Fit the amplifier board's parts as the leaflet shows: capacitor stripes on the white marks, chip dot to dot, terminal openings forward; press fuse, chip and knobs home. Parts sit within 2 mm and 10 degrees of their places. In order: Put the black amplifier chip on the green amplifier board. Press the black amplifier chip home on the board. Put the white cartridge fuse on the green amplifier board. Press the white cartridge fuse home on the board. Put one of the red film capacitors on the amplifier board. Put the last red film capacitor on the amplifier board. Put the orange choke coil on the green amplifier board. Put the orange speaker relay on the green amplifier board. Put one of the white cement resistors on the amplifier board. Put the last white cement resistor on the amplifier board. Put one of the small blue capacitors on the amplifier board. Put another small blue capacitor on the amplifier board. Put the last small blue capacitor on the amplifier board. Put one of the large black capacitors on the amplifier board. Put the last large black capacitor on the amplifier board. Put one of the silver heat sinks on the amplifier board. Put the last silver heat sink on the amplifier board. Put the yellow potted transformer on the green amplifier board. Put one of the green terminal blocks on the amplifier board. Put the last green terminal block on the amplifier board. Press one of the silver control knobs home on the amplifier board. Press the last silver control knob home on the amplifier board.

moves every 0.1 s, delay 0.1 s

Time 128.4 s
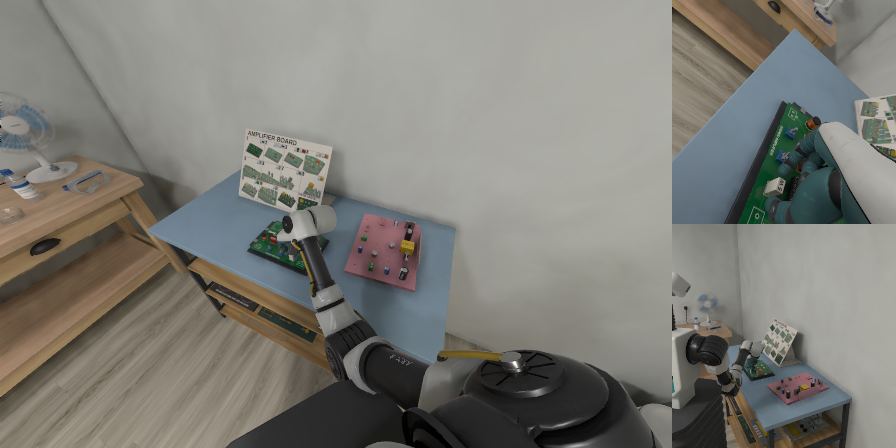C543 R466646368498600502410497544014t515526624i515567626m507545567r490541559l478540553e512622287 E474541

Rm499501504l501500504
R501493499m500500502r500500504l500500502
R502485499m500500502r500500502l500500502
R511479501500506500500m500500502
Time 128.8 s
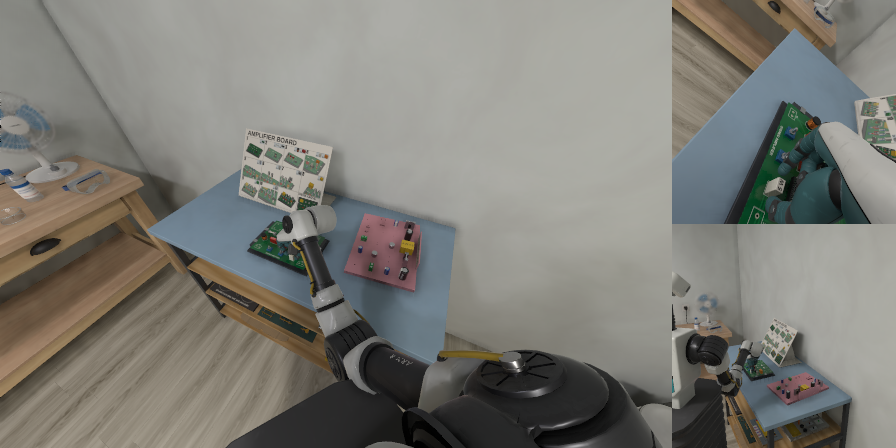C543 R466646368498600502410497544014t515527624i515567626m506544572r490541565l479539559e512622287 E474541

R526480504500517500500m500500502
R540486506499526499500
R546491507499530499500
R547495508499530499500
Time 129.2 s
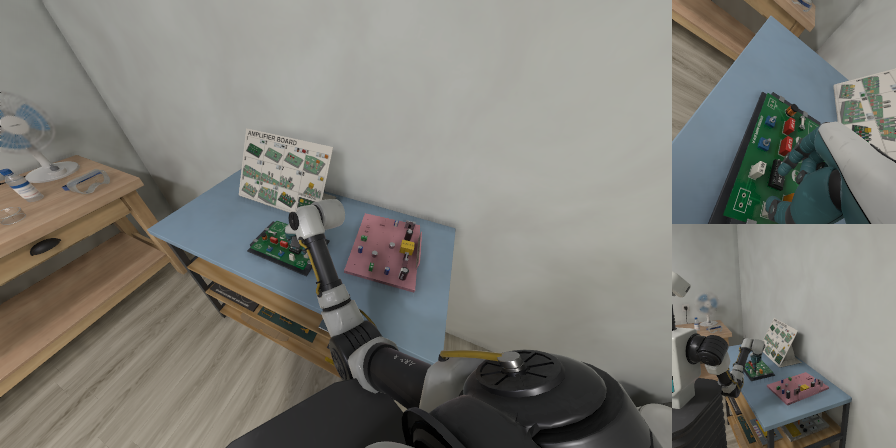C543 R475639370499600502420497560014t515527624i515567626m506544574r490540566l479539560e516624286 E474541

R548497508500531500500
R547499508500531500500
R547499508499531499500
R547499508499532499500
